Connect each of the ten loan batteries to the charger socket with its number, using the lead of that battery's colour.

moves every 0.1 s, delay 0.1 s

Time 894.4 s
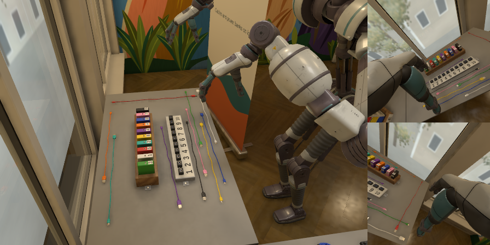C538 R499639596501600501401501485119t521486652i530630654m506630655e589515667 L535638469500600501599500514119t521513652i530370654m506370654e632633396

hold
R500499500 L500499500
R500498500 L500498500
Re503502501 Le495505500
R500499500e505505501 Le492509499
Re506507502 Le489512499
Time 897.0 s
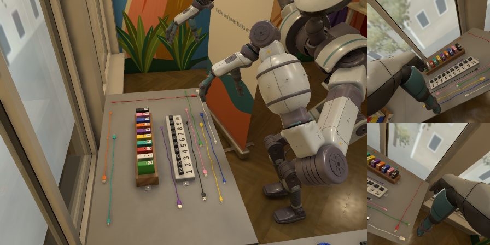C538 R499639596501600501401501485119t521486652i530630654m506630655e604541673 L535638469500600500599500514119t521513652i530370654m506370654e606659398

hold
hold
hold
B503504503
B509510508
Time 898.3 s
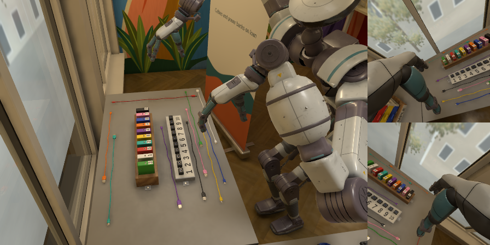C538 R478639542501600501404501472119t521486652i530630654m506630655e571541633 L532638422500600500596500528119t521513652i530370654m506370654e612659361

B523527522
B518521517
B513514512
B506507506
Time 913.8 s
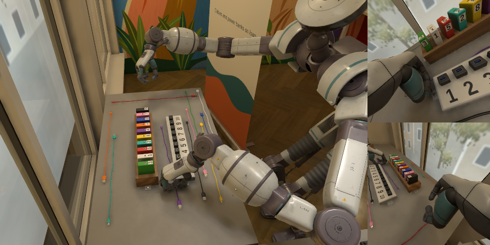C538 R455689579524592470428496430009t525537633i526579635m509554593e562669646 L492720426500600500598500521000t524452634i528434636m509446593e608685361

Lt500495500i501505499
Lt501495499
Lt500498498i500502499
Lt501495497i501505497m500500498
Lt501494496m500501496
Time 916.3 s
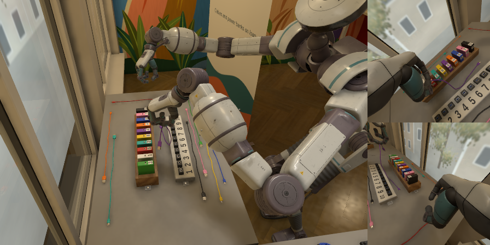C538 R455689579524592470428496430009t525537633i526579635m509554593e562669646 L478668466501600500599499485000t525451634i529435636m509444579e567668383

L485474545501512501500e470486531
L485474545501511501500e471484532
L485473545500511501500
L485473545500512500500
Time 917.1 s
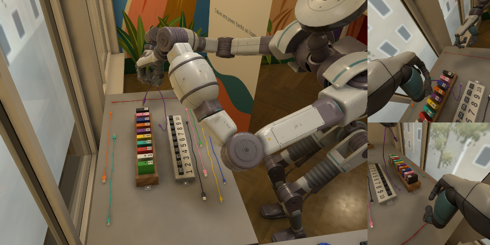C538 R455689579524592470428496430009t525537633i526579635m509554593e562669646 L466643502501600500588500452000t525451634i529435636m509444579e544651411

L495451515500510500500
L498451508501509500500
L498459511501506500500e492468513
L498468522500503501500e494463511
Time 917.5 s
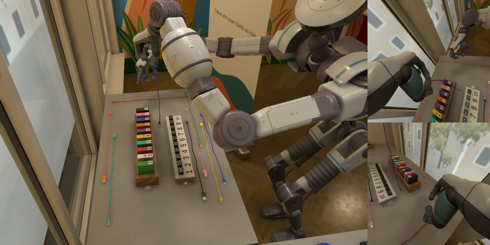C538 R455689579524592470428496430009t525537633i526579635m509554593e562669646 L464623508501600500581500441000t525451634i529435636m509444579e539637419

L498474531e494464515
L498476533e493472523
R501501496 L498479533e493478527
R501500489 L497479532
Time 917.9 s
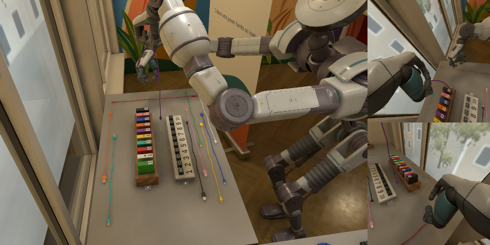C538 R455689578524592470428496431009t525537633i526579635m509554593e562669646 L463612521500600500580500440000t525451634i529435636m509444579e536624428

R502500484 L497480531
R503499483 L498481531
R503500484 L498482532
R502500485 L498482533
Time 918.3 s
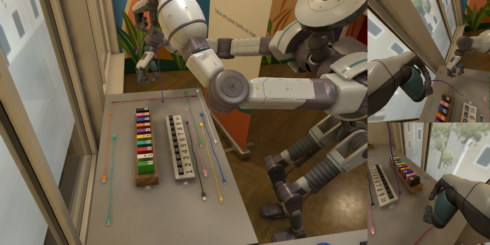C538 R456689571524592470428496430009t525537633i526579635m509554593e561670645 L462604534500600500580500441000t525451634i529435636m509444579e534615441

R502500486 L498483533e500478528
R502500488e499501498 L497485532e503472522
R501500492 L498489522e504477511
hold
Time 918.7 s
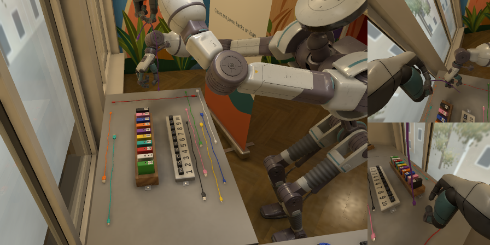C538 R457690566524592470428496430009t525537633i526579635m509554593e560670643 L461598547500600500580500441000t525451634i529435636m509444579e534605451

hold
L499502498501500500500
hold
hold
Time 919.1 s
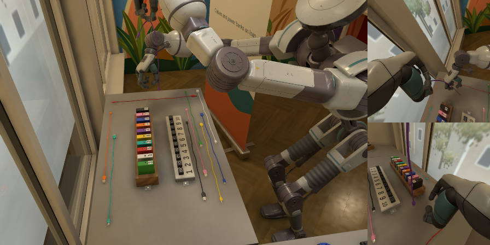C538 R457690566524592470428496430009t525537633i526579635m509554593e560670643 L461598547500600500580500441000t525451634i529435636m509444579e534605451

hold
R501499501
L500499500
hold
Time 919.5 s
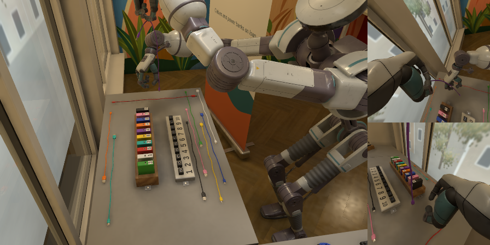C538 R457689567524592470428496431009t525537633i526579635m509554593e561670644 L461598547500600500580500441000t525451634i529435636m509444579e534605451

L500500501
hold
hold
hold
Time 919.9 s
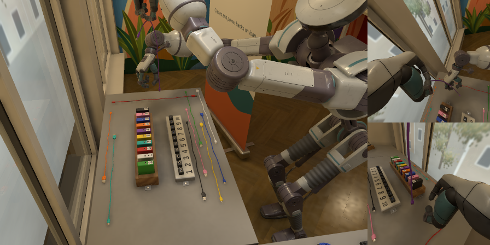C538 R457689567524592470428496431009t525537633i526579635m509554593e561670644 L461598548500600500580500441000t525451634i529435636m509444579e534605451

hold
hold
hold
hold
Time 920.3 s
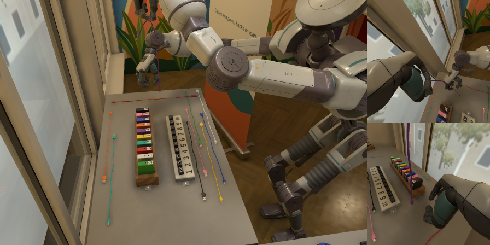C538 R457689566524592470428496431009t525537633i526579635m509554593e561670644 L461598548500600500580500441000t525451634i529435636m509444579e534605451

hold
hold
R501500498500496500500
R503499495500492500500
R504499493500489500500
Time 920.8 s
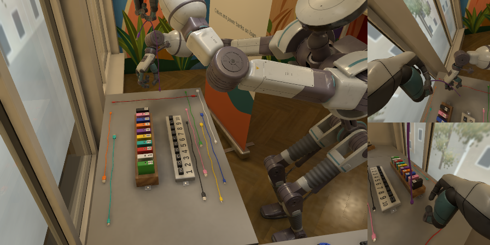C538 R458689566525592471431496428009t525537633i526579635m509554593e559670642 L461598548500600500580500441000t525451634i529435636m509444579e534604451

R504500492500488500500
R505500491500486500500
R506499490501484500500
R506499490501484500500
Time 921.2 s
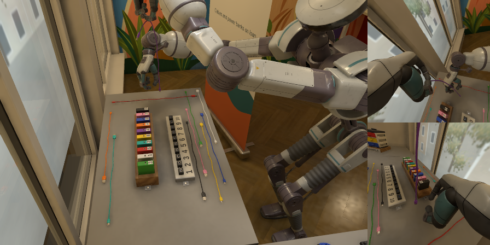C538 R460689563530592476446495416009t525537633i526579635m509554593e554671637 L461598548500600500580500441000t525451634i529435636m509444579e534604451

R507500490500486499500
R512500492500490499500
R517500493500493500500
R518500495
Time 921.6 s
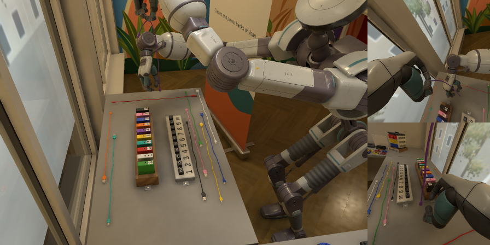C538 R464689559534592482462496408009t525537633i526579635m509554593e552671634 L461598547500600500580500441000t525451634i529435636m509444579e534605451

R515500497
R508500499
R502500499
R500500499500499499500
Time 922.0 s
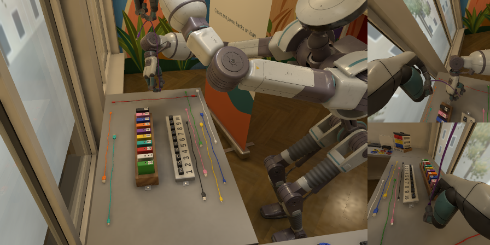C538 R469689558534593483463496407009t525537633i526579635m509554593e554672636 L461598548500600500580500441000t525451634i529435636m509444579e534605451

hold
R500500500500500500500
hold
Rt499504500i500498500
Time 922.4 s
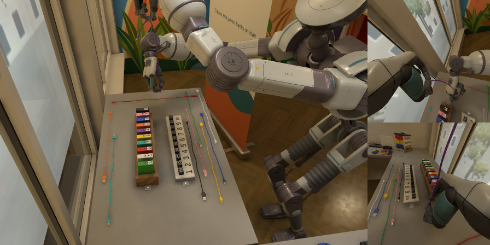C538 R469689558534592483464496407009t525537633i526579635m509554593e554672636 L461598547500600500580500441000t525451634i529435636m509444579e534605451

Rt500507500i501495500
Rt500506500
Ri501495500
Rt500502500i501495500
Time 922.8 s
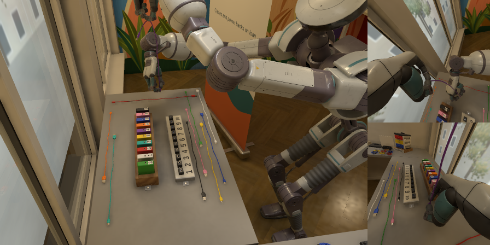C538 R469689558534592483464496407001t525543633i527575635m509554593e554672636 L461598547500600500580500441000t525451634i529435636m509444579e534605451

Ri500495500
Rt499503500i500495500
Rt499503500i500495500
Rt500504500i501495500
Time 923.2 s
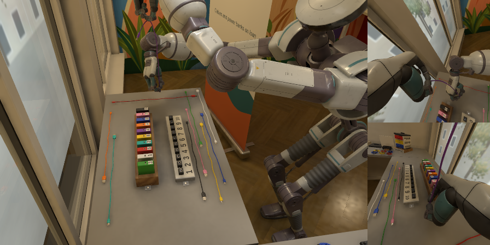C538 R469689558534592483464496407000t524545633i527569636m509554593e554672636 L461598548500600500580500441000t525451634i529435636m509444579e534605451

Rt501503498i501496498
Rt502514493i503487492m500500497
Rt503522487i504479486m500499496
Rt504524485i504477484
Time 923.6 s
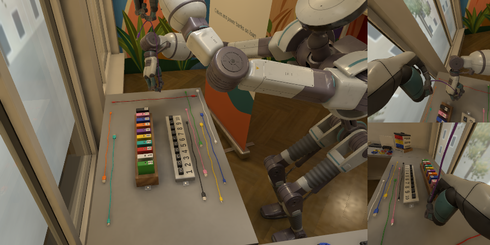C538 R469689558534592483464496407000t524547633i530567636m509554591e554672636 L461598548500600500580500441000t525451634i529435636m509444579e534605451

Rm500500496
Rt505524485m500500496
Ri505476483m500500496
Rm500500496
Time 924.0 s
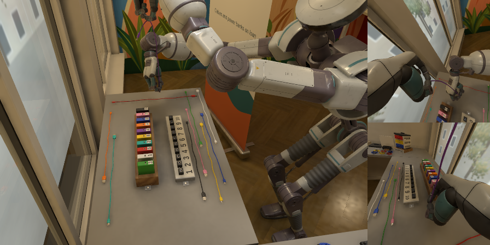C538 R469689558534592483464496407000t522547634i528567637m509554586e554672636 L461598548500600500580500441000t525451634i529435636m509444579e534605451

hold
Rt506525484m500500496
hold
R500501499m500501497
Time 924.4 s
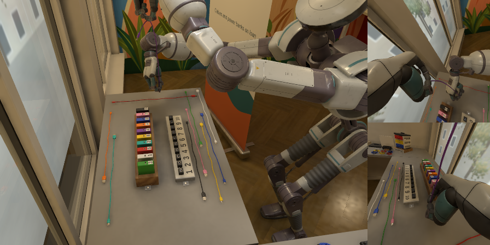C538 R469689558534592483464496407000t522547634i528567637m509554582e554672636 L461598548500600500580500441000t525451634i529435636m509444579e534605451

hold
hold
hold
R500488510501504501500 L504510493503495498500
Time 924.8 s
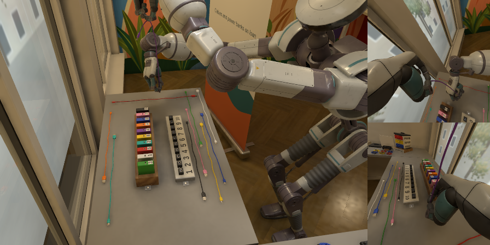C538 R469689558534592483464496407000t522547634i528567637m509555579e554672636 L461598548500600500580500441000t525451634i529435636m509444579e534605451

R501475520503508502500 L508521485507490497500
R501465526504511502500 L510528479510487496500
R502462525504511502500e511479523 L512529478511486496500
R502460526504512503500e512477523 L512532478511486496500e503538463
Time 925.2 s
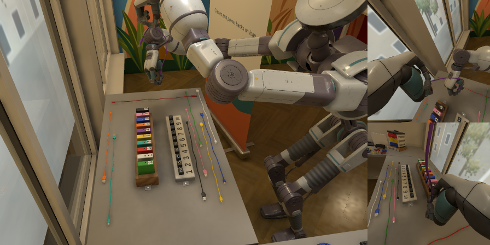C538 R469678566530594483453499412000t522547634i528567637m509555579e558665644 L464606542503599512588503453000t525451634i529435636m509444579e534618438

R503460525504513503500e513478521 L511532479510486495500
R503457523504513503500e511477518 L512530480511487495500
R504458520504513502500e509478515 L512533482511487495500
R504456516504514502500 L510533486512487496500
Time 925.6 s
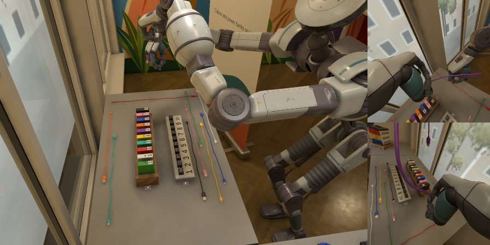C538 R470661576523596484437502422000t522547634i528567637m509555579e563656652 L470620534505596529596504473000t525451634i529435636m509444579e537635424

R505455514505514503500 L509532492513488496500
R506455511505514503500 L509533499514489496500
R506454508505514503500 L509533505515490497500
R507453504505514503500 L508533511515492498500
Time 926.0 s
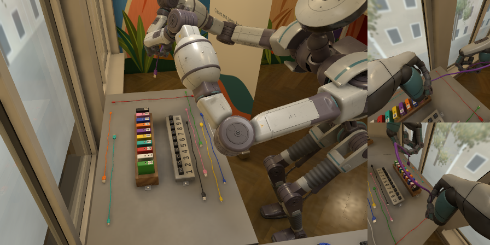C538 R472642581515598486422504437000t522547634i528567637m509555579e564647655 L474633532503588548600502491000t525451634i529435636m509444579e542654417

R507453500505514503500 L506532516516493499500e515546498
R507453496505515503500 L505531521517493500500e516547503
R508454493505515504500 L505532525517494500500e517550509
R509455490505514504500 L505532527518494500500e519552514
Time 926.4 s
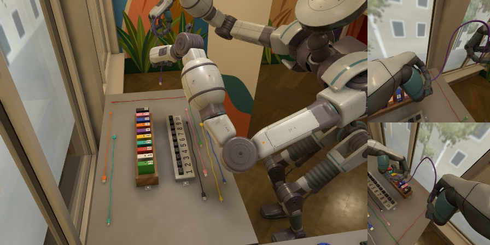C538 R474622581508599491410503456000t522547634i528567637m509555579e560638653 L476646540497574567600502502000t525451634i529435636m509444579e549674419

R509455488505513503500 L504531528518494501500
R509457485505513502500e481471485 L504531528517494501500
R509460483505513503500e487464489 L504530526517495501500
R508466485504511503500e493462492 L504526523515495501500
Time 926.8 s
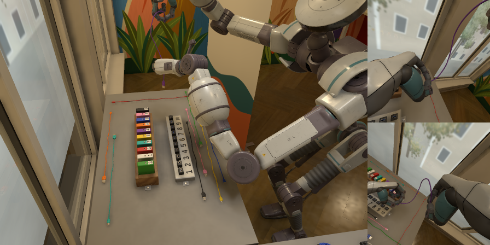C538 R478604576503600497403502475000t522547634i528567637m509555579e552625648 L477658553491555583599501511000t525451634i529435636m509444579e558696427

R506473488503508502500e496468494 L504520518512496501500
R504485493e499480498 L503510511
Re501494499 L501507504502499500500
R499500501500500500500
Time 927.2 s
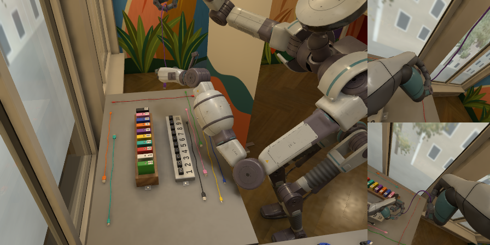C538 R480594572500600500401500484000t522547634i528567637m509555579e552616646 L479664559486543589599500515000t525451634i529435636m509444579e564705432

hold
hold
hold
hold
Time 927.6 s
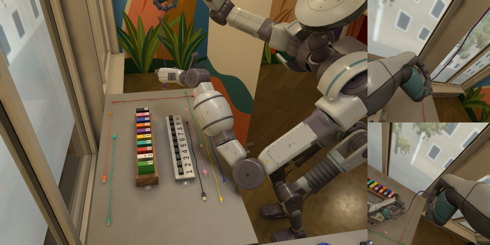C538 R480594572500600500401500484000t522547634i528567637m509555579e552616646 L478664559486542590599500515000t525451634i529435636m509444579e564705432

R500500499 L499501499
hold
hold
hold
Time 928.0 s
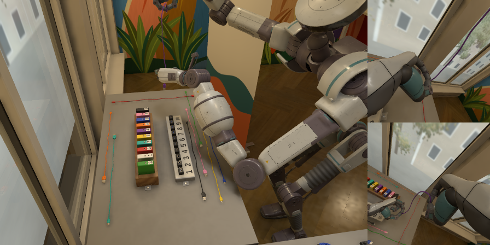C538 R480594572500600500401500484000t522547634i528567637m509555579e552616646 L478665559486542589599500515000t525451634i529435636m509444579e564705432

hold
Lt501489494
Lt500495496i500503496m500501503
Lt499506498i498493499m500500507
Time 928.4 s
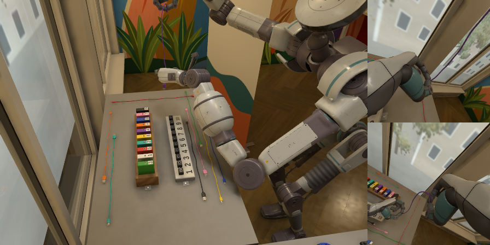C538 R480594572500600500401500484000t522547634i528567637m509555579e552616646 L478665559486542589599500515000t525451634i529435636m509444579e564705432

Lt499512500i497486500m500501512
Lt500514500i497486500m500502510
Lt500509501i498491501m500500506
Lt500503500m500500503
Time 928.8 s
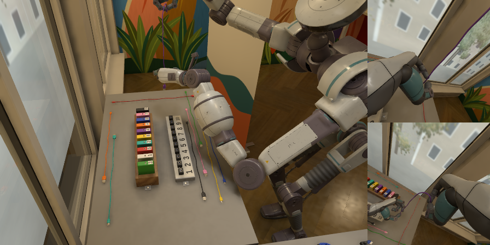C538 R480594572500600500401500484000t522547634i528567637m509555579e552616646 L478665559486542589599500515008t524462633i526421635m509446591e564705432

hold
hold
hold
L501498497
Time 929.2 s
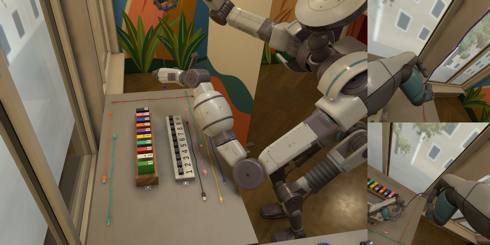C538 R480594572500600500401500484000t522547634i528567637m509555579e552616646 L478665559486542589599500515010t524463633i526420636m509446593e564705432

L503492484
L504488471498500500500
L503493466492502500500e495481467
L500501471487503500500e489473468
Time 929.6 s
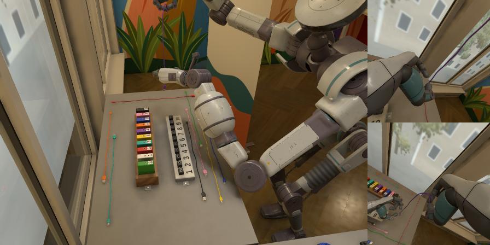C538 R480594572500600500401500484000t522547634i528567637m509555579e552616646 L480662551486545588599501515010t524463633i526420636m509446593e564701423

L497510483483504499500
L496517494481504499500
L495519499481505499500
L495520499481504500500
